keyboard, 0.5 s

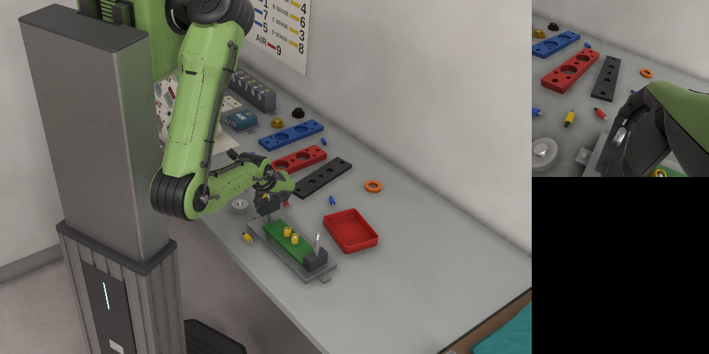R 32 992 1222, -17 96 23, 82 0 58, 52, tips 15 11 125, 24 78 126, 5 78 126, -10 44 55. Base. Camera 1085, 1 60 80, 100 -2 0

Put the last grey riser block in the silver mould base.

> f34 k1 l1 x15 thumb 0 2 0 index 0 -1 0 middle 0 -1 0
